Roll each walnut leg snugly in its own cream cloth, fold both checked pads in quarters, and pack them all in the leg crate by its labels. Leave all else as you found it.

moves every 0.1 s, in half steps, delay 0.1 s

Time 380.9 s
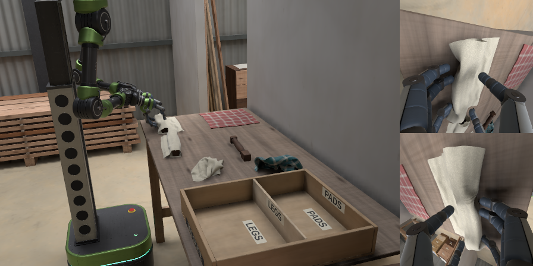C521 R436660728544588519413547485046t500469645i512532647m488531647e372610632 L430660755548588502585453525047t500531646i512464647m488470647e316606796

R510494502491496539500 L512492503491506539500
R510494502492494542500 L510496502490506541500
R510496502491494544500 L509496499489506543500
R509496504492494542500 L509496499489506543500
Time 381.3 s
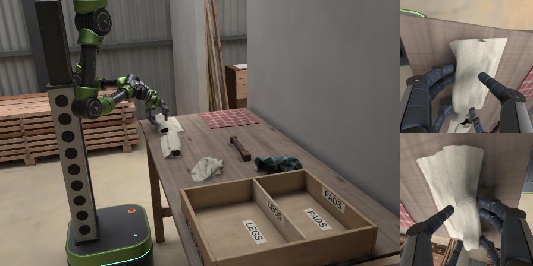C521 R438659728522596515405525481045t500469645i512530647m488531647e368612639 L431659756527596496593475525045t500531646i512469647m488470647e319609786

R507496503491494539500 L508496501491506539500
R506498502492496536500 L506498500492506536500
R506498502492496531500 L504498500492504531500
R504498501494498526500 L504498500494504526500
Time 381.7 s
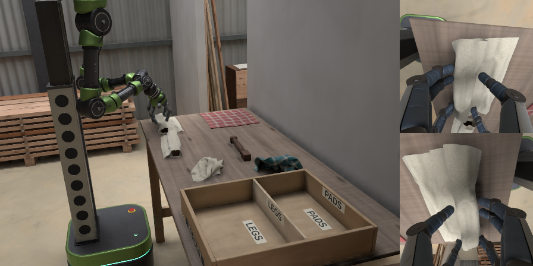C521 R439659729500599511403502478045t500469645i512530647m488531647e370615649 L432659756504599491597498523044t500531646i512470647m488470647e328613779

R502498501494498519500 L504498500494502519500
R500498500497498514500 L502498501497502514500
hold
hold
